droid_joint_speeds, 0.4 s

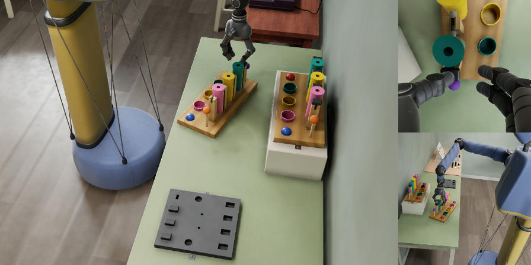R joints 91 29 -113 107 -68 -7 2, 693 -102 180, 3 -2 -100, -96 27 -4, 37, tips 0 -28 175, 15 31 178, -15 31 178. Torso joints 879. Base. Camera 998 -1731 1353, -20 68 -70, 96 28 1

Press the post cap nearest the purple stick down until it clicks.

[0.15, 0.11, 0.08, 0.16, -0.13, 0.10, 0.05, 0.64, 0.000, 0.000, 0.000, 0.000, 0.000, 0.000, 0.000, 0.000, 0.000, 0.002, 0.000, 0.000, 0.000]
